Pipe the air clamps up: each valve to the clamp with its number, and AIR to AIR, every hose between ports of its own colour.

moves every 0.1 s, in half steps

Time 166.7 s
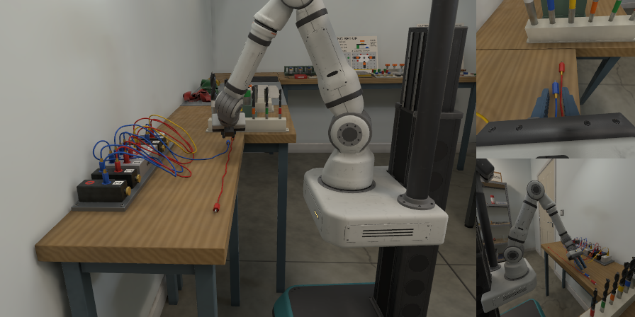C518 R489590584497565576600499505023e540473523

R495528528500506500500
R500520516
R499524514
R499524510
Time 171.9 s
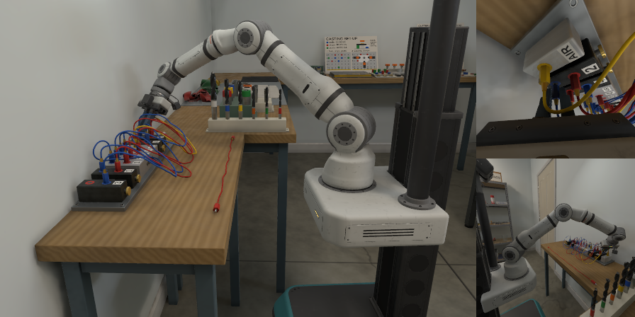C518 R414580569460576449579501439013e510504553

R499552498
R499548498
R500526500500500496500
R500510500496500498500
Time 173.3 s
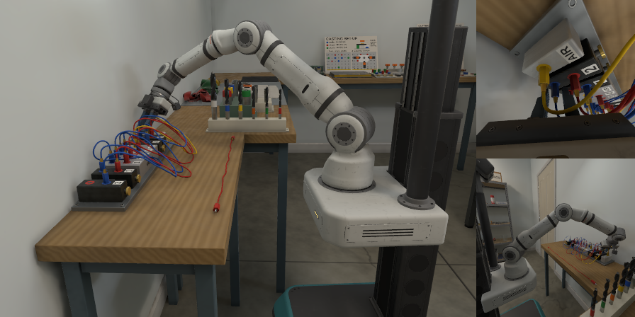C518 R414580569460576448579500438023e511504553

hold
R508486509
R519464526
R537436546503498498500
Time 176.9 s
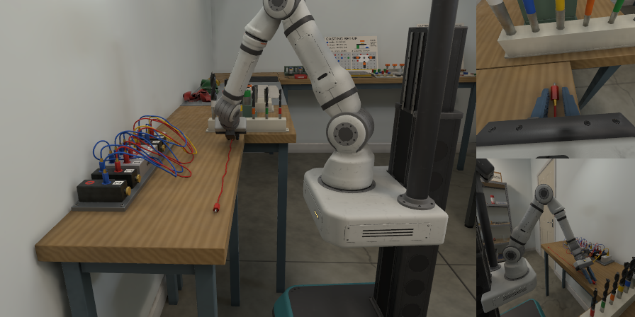C518 R493596603505564577600500494023e532480536

R500504500
hold
hold
R500504500497500499477
hold
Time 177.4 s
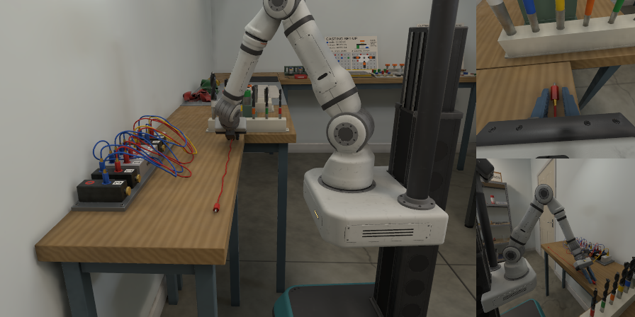C518 R493596603505564577600500494021e532480536

hold
hold
hold
hold
R502488495
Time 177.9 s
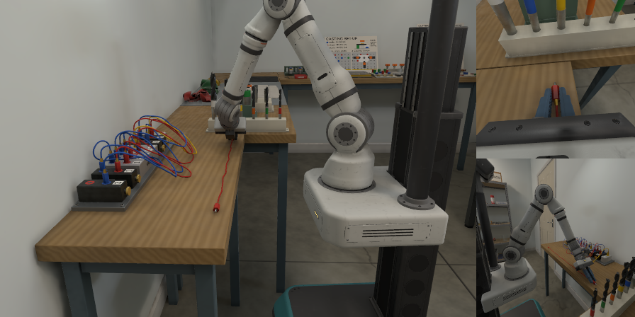C518 R493596603505564577600500494013e532480536

R501460486
R496424472495504503500
R492398458485510511500
R480394445471516519500
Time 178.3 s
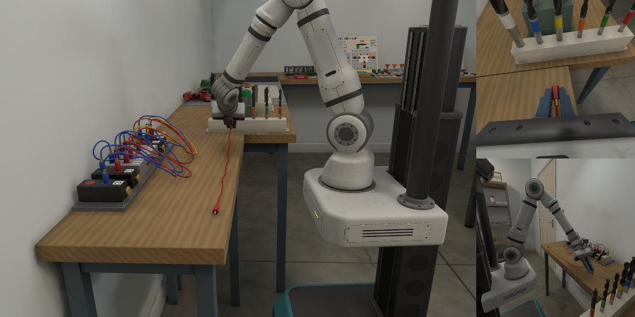C518 R492581596505569572599503489013e543473529

R465406430461520524500
R449426418455522526500
R441446412453524527500
R438460411452524529500
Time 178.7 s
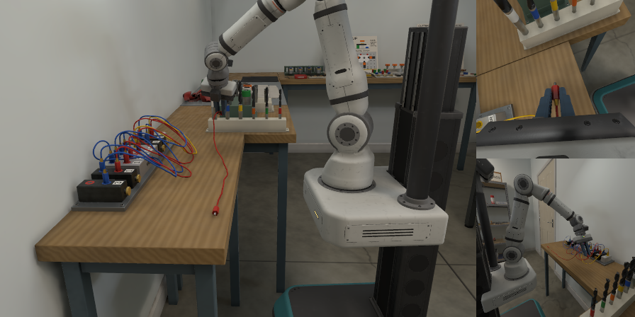C518 R482567580500588547594515471013e555469521

R437470414452524529500
R438476415451526528500
R438482415451526528500
R438484415451524528500
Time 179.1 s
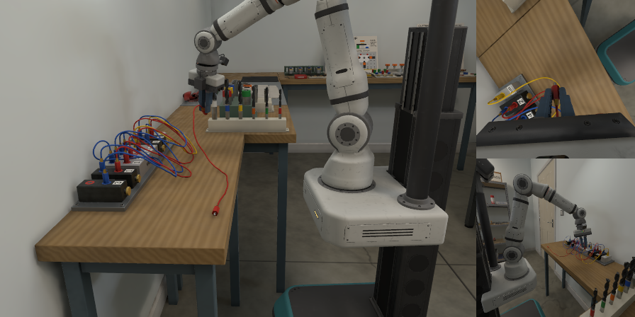C518 R470562562487598517584520449013e556468520

R436486416454524528500
R435488417451526528500
R433490414451526528500
R430490413451526528500
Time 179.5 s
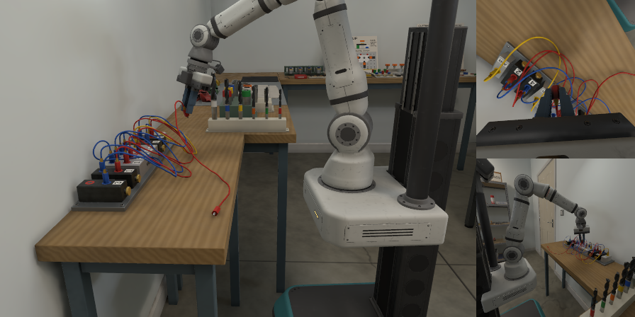C518 R456559545469594489570515430013e555469521

R424490410452524529500
R415494408454524528500
R406500406455524526500
R398516422465518520500
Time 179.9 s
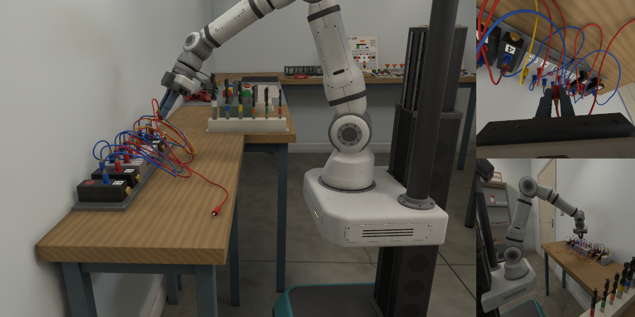C518 R439557526449580468555502417013e550470521

R394536452481510511500
R410554480
R437566494
R466566501
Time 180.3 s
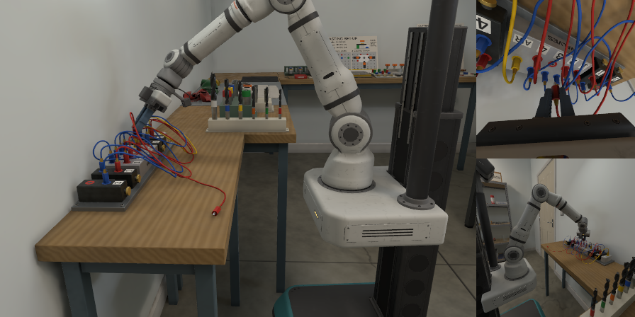C518 R423568522446576465553499415013e534476523

R487556501
R497538499
R502518499
hold
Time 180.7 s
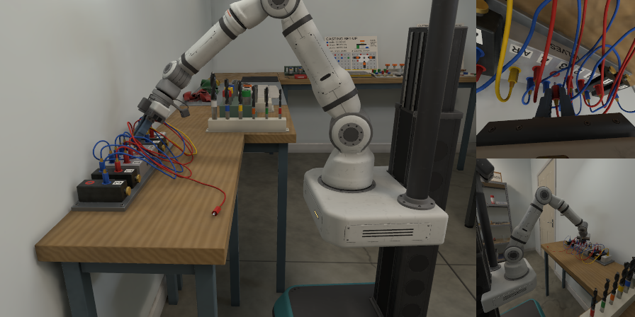C518 R422574522445576465553500415013e529479524

hold
hold
R500512500
R500524500498498501500
R500528500
